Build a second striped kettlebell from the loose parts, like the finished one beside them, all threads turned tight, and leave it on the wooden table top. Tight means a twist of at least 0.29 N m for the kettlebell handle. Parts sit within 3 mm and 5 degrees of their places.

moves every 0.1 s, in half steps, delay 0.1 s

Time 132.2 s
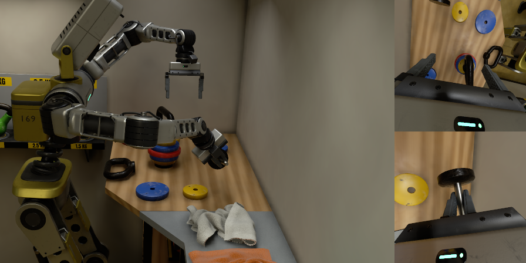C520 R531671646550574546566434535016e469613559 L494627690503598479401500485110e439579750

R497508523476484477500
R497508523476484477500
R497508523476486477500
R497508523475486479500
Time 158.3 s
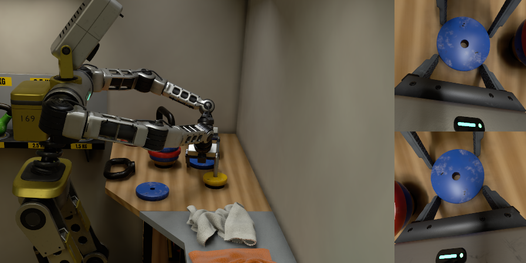C520 R515700702504585553600500493100e472638616 L516700722498585448400501506097e450629754

R499482523 L498484474
R500462525 L498464472
R500434525506498499500 L495434470492500502500
R497410523508494500500 L493416469492496502500
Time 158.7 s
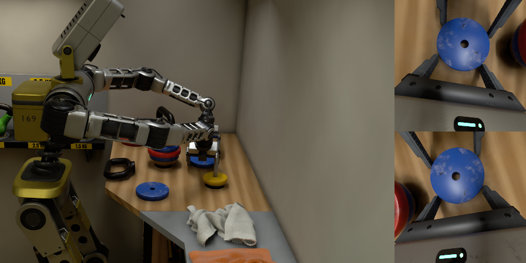C520 R516697702503586551600500494100e472636616 L517696722498586449400500505097e449627755

R500400518510490500500 L494408464492494500500
R501396514510490500500 L497404460492494500500
R502394508510490500500 L498402455492494500500
R502394501512488499500 L500404447491494498500e493458504
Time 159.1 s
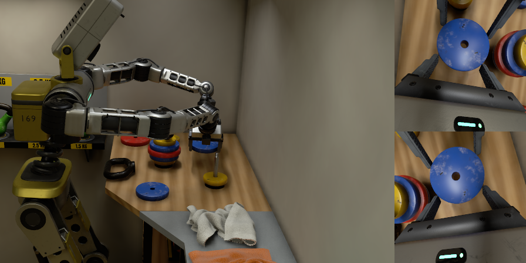C520 R517679700499586550600500501100e474627614 L516678720501586449400500497098e446619759

R507408484512488499500 L504416429491494498500
R510424465510488500500 L508430412491494498500
R513444450510488500500 L513450396491494498500
R513460442510488500500 L515466388491494498500
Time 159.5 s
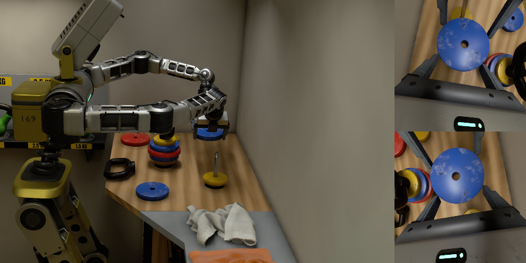C520 R520664690495586551600500509100e476620608 L518663710506586449401500488098e445611759

R514474437508488500500 L516480383493492497500
R514480437509486502500 L516484383493492497500
R513484440509486502500 L516486385491492498500e538486450
R513486442508488500500 L517486387491492496500
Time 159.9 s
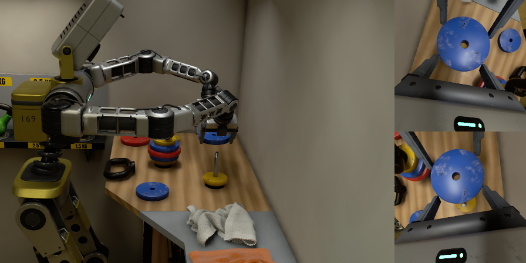C520 R526662671491586550598500518100e478619596 L522662690510586449402499480098e452608752

R509494453508488500500 L516494400493494496500
R503502470509488502500 L511500417493494496500
R495500497 L505498443
R490492517
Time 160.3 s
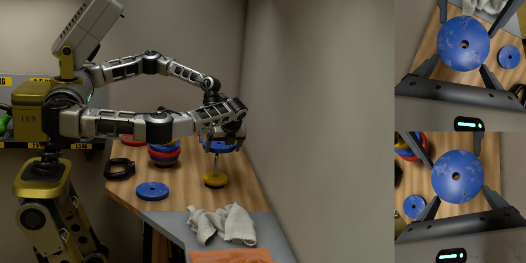C520 R530664656488586550597500524100e477621588 L525664676513586451404499474098e458606743

hold
L500484475
R487488526509496502500
R484492526513496501500 L498488474495502495500
R482496527515496503500 L494492475499502496500
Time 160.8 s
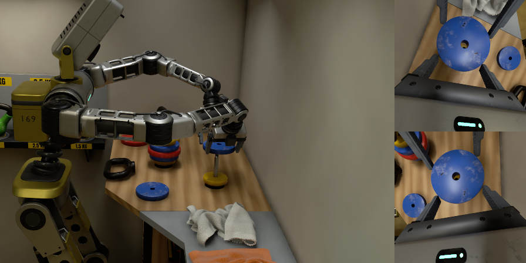C520 R530664656488586550597500524100e477621588 L525664675513586450404499474098e458606742

R482504527 L496500474
R486510528 L498508476
R486516528 L500516475
R488520527 L500520475
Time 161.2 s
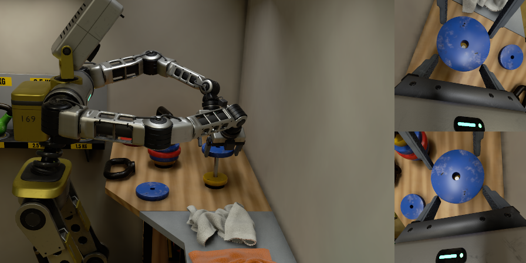C520 R529668656487584552597500524100e477624586 L524667675513587453404500473098e459607741

R487538526 L500538475
R488558527 L500558475
R490570527 L504570474
R490562527 L502562475
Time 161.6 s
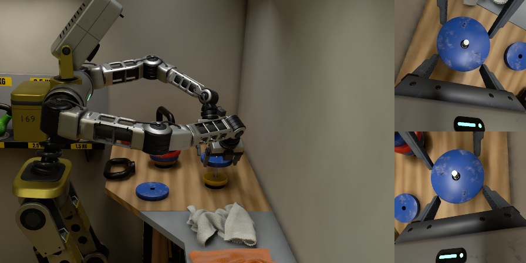C520 R529679656487584553597500524100e477629587 L524678675513587453404500473098e460613741

R489544525 L502544475
R491526523508498500510 L503526477493502496512
R493506514 L499506488
R503502485 L493504516
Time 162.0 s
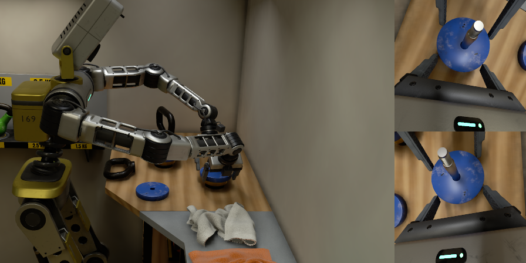C520 R528691658486583554597499525110e476636589 L525690673513586451403500474110e461620739

R504502483 L496502517
hold
hold
hold
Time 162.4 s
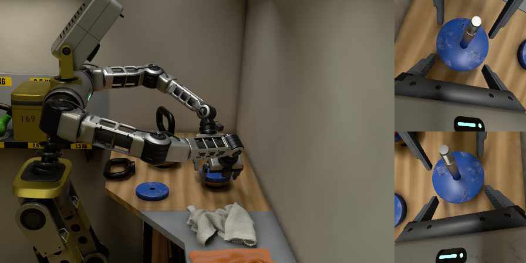C520 R529691656486582555597499525110e475636588 L524691675514585450403501474110e460620741

R504480483 L495476522500502500500
R506458472 L492456547500506500497
R497440497498504500500e502486483 L494458573502516501500e481480531
R485436532498508500500e505460486 L499474595505526505496e489492521
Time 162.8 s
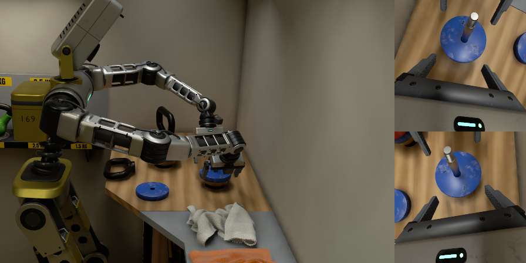C520 R529685653486582555597499525110e476634585 L523685682512586450402501478107e457618745

R478442556498512500500 L507486607503530505500e494508510
R473446570498512500500 L507494609501530506497
R470450581498510500500 L503500608501530504500
R471454579498510500500 L492502609501532504500
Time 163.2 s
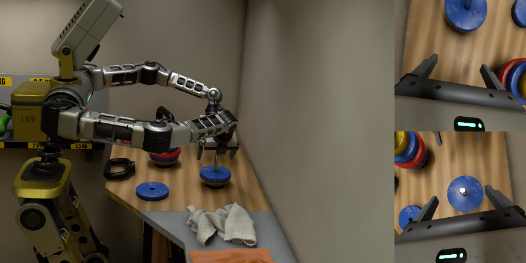C520 R524672666491583555599500517110e477626585 L523682706498587450400497500100e456619748

R472458574498510500500 L476502606499532504500
R476462563498508499500 L462500601499530504495
R486478538500506498500 L447500599499530504500
R494494512 L435500593497530505497
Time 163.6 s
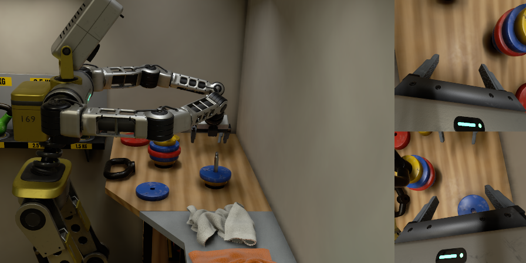C520 R518664681495584554599499510110e478620593 L517682729483586452403494523095e456622748

L427500585495530505500
L420500578494530508497
L410500570493530506500
L403500562491530506497e447488554
